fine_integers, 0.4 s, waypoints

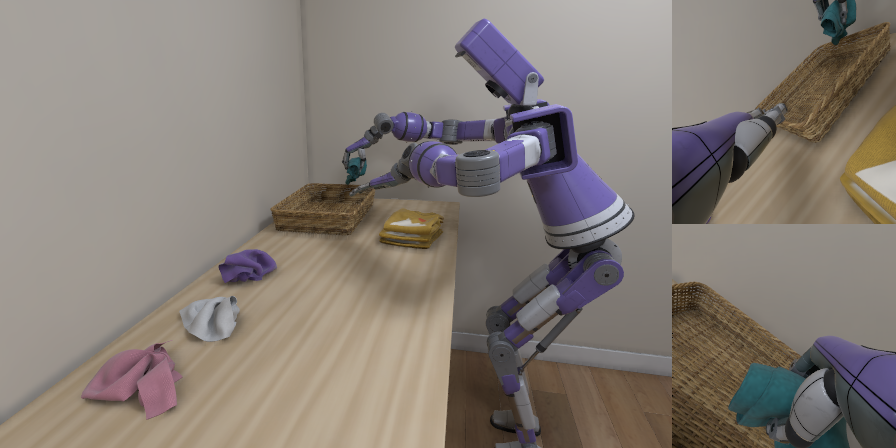R 692 -252 983, 9 1 -100, 99 7 9, 21, tips 15 25 124, 21 61 125, 4 61 125, -12 57 122. L 501 158 943, 16 -7 -98, -89 42 -17, 30, tips 55 -104 74, 27 -143 97, 4 -153 102, -17 -145 97. Base. Camera 244 1509 1333, 27 -91 -30, -96 -28 -3
69249,-25206,98290,21006,22536,1037,2136,1544,2484,12416,2076,6105,12534,415,6135,12489,-1222,5672,12195,50066,15774,94312,-16318,25588,-2200,2959,5538,-10384,7434,2711,-14344,9665,428,-15343,10186,-1729,-14467,9735,0,0,0

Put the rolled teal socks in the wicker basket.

69282,-25217,98275,21009,22537,1034,1884,1456,2701,12365,2057,5927,12438,420,6064,12410,-1208,5653,12161,50119,15755,94303,-16335,25572,-2207,2974,5554,-10370,7503,2733,-14360,9710,425,-15347,10182,-1726,-14464,9737,46,-826,-1
